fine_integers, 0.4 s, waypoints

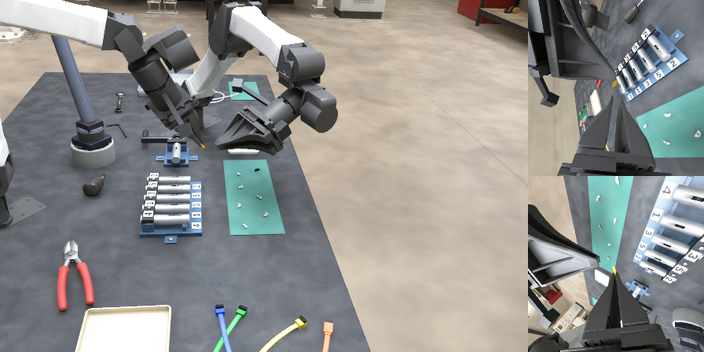R 331 3 149, 10 52 -85, -40 -76 -51, 3. L 372 25 148, -36 -77 -53, 11 53 -84, 10. Camera 926 -707 588, -46 74 -49, 84 55 5
33132,268,14938,-25215,5699,226,277,37162,2532,14786,-3997,-25037,13514,1011

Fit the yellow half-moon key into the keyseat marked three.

33420,-141,14660,-25159,7173,512,0,41288,8230,13624,-3532,-26583,12517,4011
